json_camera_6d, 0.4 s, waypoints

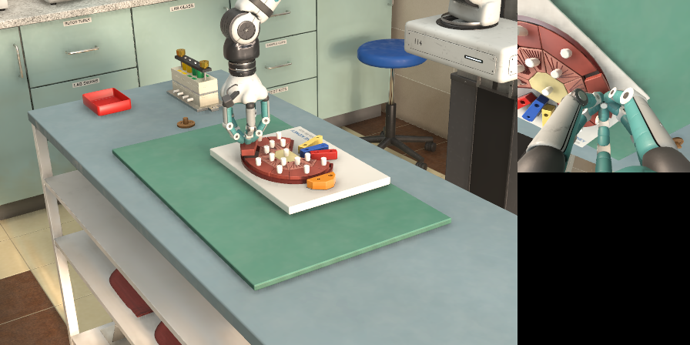R -29 -82 1770, 4 91 42, -30 -39 87, 9, tips 0 -12 146, 12 -4 145, 8 10 146, -7 10 146, -12 -4 146. Base. Camera 1586, -4 -91 -42
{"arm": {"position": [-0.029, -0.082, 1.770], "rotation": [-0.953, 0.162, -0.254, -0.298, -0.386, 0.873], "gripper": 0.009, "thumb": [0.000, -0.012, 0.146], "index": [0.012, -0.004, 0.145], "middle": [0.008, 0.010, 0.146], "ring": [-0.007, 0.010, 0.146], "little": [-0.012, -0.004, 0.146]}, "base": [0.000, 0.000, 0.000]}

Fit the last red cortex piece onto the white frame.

{"arm": {"position": [-0.027, -0.078, 1.769], "rotation": [-0.946, 0.173, -0.274, -0.320, -0.356, 0.878], "gripper": 0.000, "thumb": [0.000, -0.008, 0.144], "index": [0.010, -0.003, 0.144], "middle": [0.006, 0.008, 0.144], "ring": [-0.005, 0.007, 0.144], "little": [-0.009, -0.004, 0.145]}, "base": [0.000, 0.000, 0.000]}
